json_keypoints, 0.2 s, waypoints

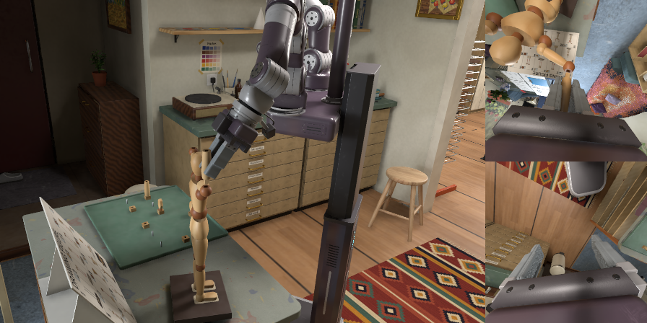R 305 -276 359, 0 0 -100, 0 100 0, 94. L 62 715 454, 41 36 -84, -74 67 -8, 20. Base. Camera -294 1412 799, 35 -86 -39, -92 -39 4
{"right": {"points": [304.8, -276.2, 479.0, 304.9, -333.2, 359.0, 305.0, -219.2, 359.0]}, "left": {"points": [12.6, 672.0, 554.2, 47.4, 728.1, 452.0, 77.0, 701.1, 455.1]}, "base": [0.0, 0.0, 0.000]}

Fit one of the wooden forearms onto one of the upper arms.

{"right": {"points": [305.3, -276.5, 478.8, 305.5, -333.3, 358.8, 305.5, -219.3, 358.9]}, "left": {"points": [11.8, 671.0, 548.0, 48.6, 726.7, 446.8, 74.1, 703.1, 449.1]}, "base": [-0.2, 0.0, 0.000]}
